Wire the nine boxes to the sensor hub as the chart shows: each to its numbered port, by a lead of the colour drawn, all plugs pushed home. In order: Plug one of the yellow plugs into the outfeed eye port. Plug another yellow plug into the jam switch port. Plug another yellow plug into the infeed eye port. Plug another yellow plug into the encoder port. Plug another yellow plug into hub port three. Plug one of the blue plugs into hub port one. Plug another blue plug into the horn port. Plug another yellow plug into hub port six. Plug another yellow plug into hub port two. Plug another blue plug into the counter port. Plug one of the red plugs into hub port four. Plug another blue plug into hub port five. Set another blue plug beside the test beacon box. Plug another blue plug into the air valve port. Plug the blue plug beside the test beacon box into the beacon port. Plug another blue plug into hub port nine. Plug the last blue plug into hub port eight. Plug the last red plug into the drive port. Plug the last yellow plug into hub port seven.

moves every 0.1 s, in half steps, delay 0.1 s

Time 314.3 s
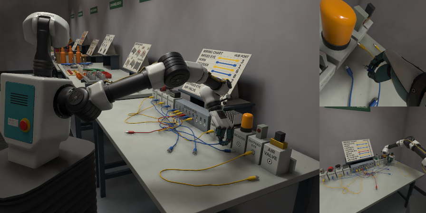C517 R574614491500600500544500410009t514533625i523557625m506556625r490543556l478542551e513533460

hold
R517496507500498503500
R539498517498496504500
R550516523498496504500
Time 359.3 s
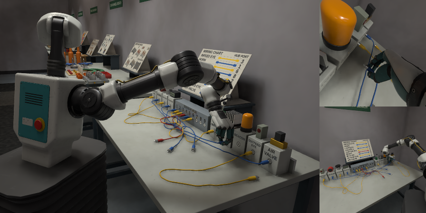C517 R574614491500600500545500411009t516532624i523558625m505555625r490543556l478542551e524531454

R536530514498470501500
hold
Rt500522492
hold
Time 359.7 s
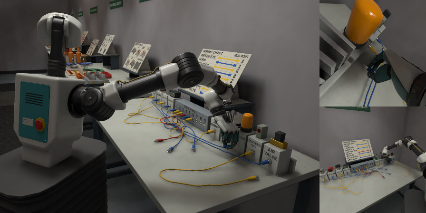C517 R581620494499600499559500419009t516532624i523558625m505554625r490543556l478542551e524533458

R496496498502500499500
hold
R499496498
hold
hold
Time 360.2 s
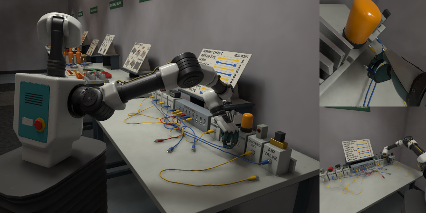C517 R581620494500600500559500419009t515532624i523558625m505555625r490543556l478542551e524533457

R500496500502498499500
R507496503
R512496504502496496500
R517496507503496493500
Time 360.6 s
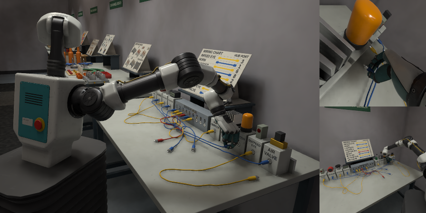C517 R582620494500600501560500420009t515532624i523558625m505555625r490543556l478542551e525533457

R517496507504494492500
R519496506505494494500
R515496504
R511496502502498496500
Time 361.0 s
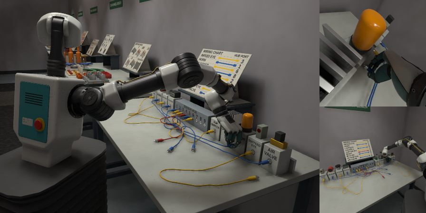C517 R586620496504600504563500422009t515532624i523558625m505554625r490543556l478542551e525533458

R508496504
R508496504
R507496503t499522492i499490497
R507496503
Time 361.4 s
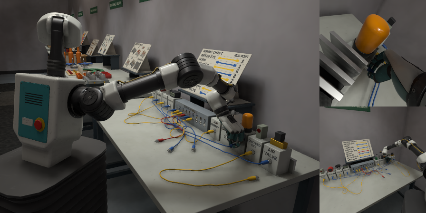C517 R588620497505600504563500422009t515532624i523558625m505554625r490543556l478542551e525533460

R506496501
hold
hold
hold
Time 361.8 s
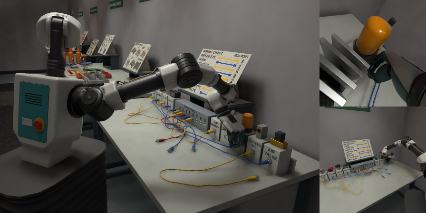C517 R589620497505600504563500422009t514531624i523557625m505554625r490543556l478542551e525534461

R503496500t502526489i498490496m500489494
R504496502t502527489i498489496
R508496504t502528489
R509494506
R512494506
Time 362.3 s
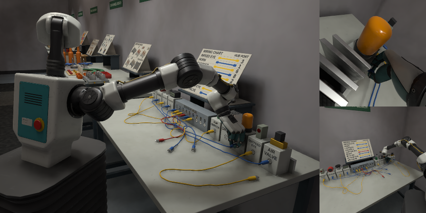C517 R589620497505600504563500422009t514531624i523557625m506554624r490543556l478542551e525534462

R512494506
R511496505
R509496506502498499500
hold
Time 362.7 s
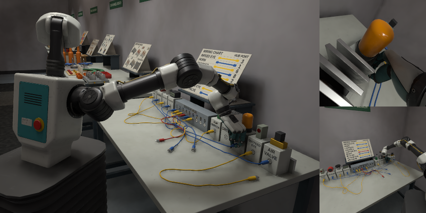C517 R591620498505600504563500422009t513531624i523557625m506554624r490543556l478542551e525534464

Rt505528489i499488495
hold
R508496504
R505496504
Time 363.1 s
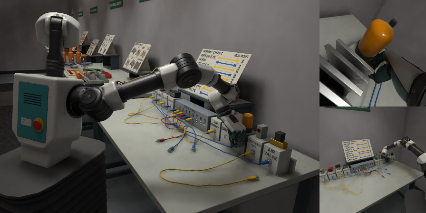C517 R591620498505600504563500422009t513531624i523556625m506554624r490543556l478542551e525535464

R501496502
R498496501
R496496501
R496496501
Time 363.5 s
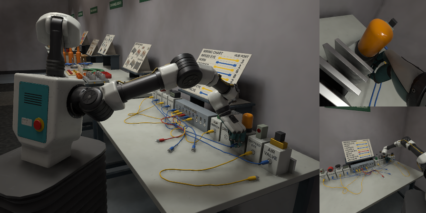C517 R590620498505600505563500422009t514531624i524556625m507554624r490543556l478542551e525534463

hold
hold
hold
R496496501t501514496i498494498m499495498
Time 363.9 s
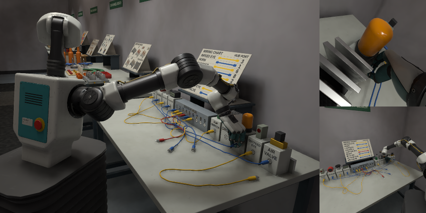C517 R590620498506600504563500422009t515531624i524557625m507554624r490543556l478542551e525534462

Rt499500500i500499500m500499500
R494496502t500498500i500502500m500502500
R494492502t500496500i501504500m500504500
R496478501t500495500i500507500m500511500r500499502l500499501
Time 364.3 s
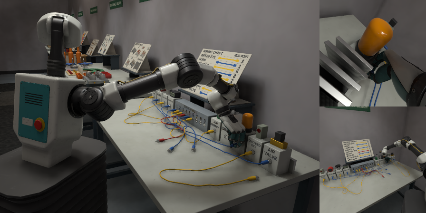C517 R590620498506600504563500423013t515529625i524559625m507555625r490543556l478542551e525534462

R490464497500502500500i500507500r501496503l501498505
R459454483498512504500t500501500i500507500r500499505l500499503
R423456463496524508500i500503500r500499503l501498503
R405470454494530509500i499500500m500501501r500501505l501498503
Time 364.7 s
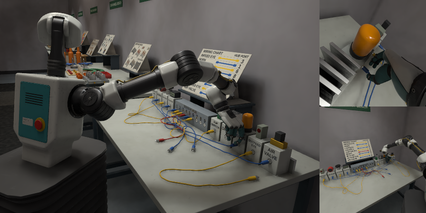C517 R585613496504600503559500419025t515526625i524567625m507565625r490541560l478540555e524531459

R407486455494530509500i500498500
R438496470496520505500r500501503
Ri500499500r500500502l500500502
R493498497
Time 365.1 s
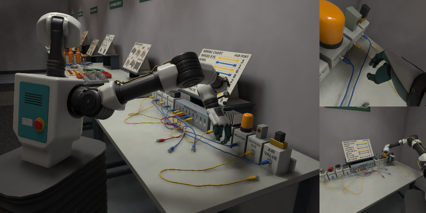C517 R570611489501600501545500411023t515527625i524566625m507566626r490541564l479538558e523531447

Rr500499501
Rr500499501l500501501
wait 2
R492498503500512500500
R487498509500526500500
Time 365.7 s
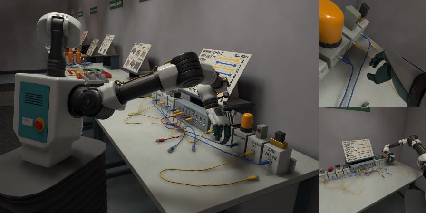C517 R570611489500600500545500411023t515527625i524566625m507566626r490540566l478539560e523531447

R479498519498550501500
R475496527500570500500
R471498532500580500500
R470498533500582500500
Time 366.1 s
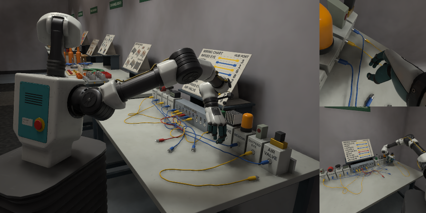C517 R567611492500600500514500401023t515527625i524566625m507566626r490540566l478539560e523529459

R469498532501584502500
R469498532503584500500
R470498531503584500500
R469498532500584500500
